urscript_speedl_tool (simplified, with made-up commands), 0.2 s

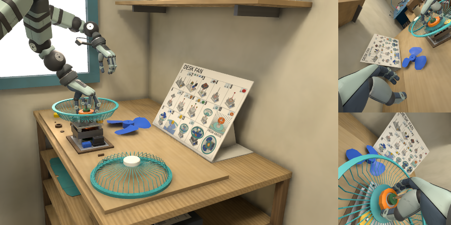R -280 343 1088, 0 100 -1, 100 0 2, 45, tips 11 9 105, 19 67 105, 5 67 106, -8 34 51. L -270 257 1423, 0 100 0, -87 0 49, 29, tips 12 -18 105, 20 -60 105, 5 -60 106, -8 -34 56. Base. Camera 469, 1 30 96, 100 -4 0

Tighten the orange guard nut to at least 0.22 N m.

right: speedl(in_tool([0.004, -0.004, -0.002, 0.00, 0.04, 0.71]), a=5)
right: rq_move(155)
right: set_thumb([-0.004, -0.072, 0.007])
right: set_index([0.007, 0.026, 0.002])
right: set_middle([0.001, 0.046, 0.004])
right: set_ring([0.000, 0.000, 0.006])
left: speedl(in_tool([-0.002, 0.000, 0.001, 0.00, 0.00, 0.00]), a=5)
left: rq_move(164)
left: set_thumb([0.000, 0.000, 0.000])
left: set_index([0.000, 0.000, 0.000])
left: set_middle([0.000, 0.000, 0.000])
left: set_ring([0.000, 0.000, 0.000])
set_base([0.000, 0.000, 0.00])
